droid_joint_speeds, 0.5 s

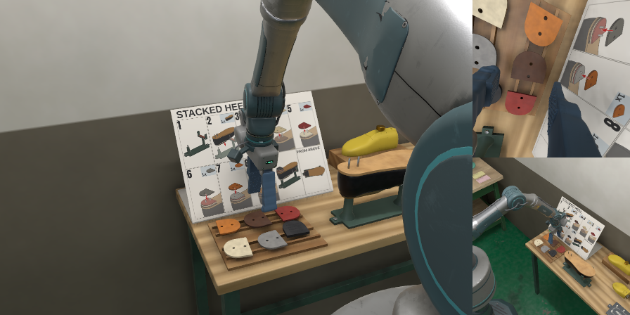R joints 29 62 79 5 28 75, 640 -330 884, 18 -5 -98, 93 -31 19, 73. Torso joints 314. Camera 25 214 1345, 71 -57 -41, -63 -77 -4

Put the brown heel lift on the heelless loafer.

[0.00, 0.01, 0.00, 0.00, -0.01, 0.00, 0.19, 0.000]
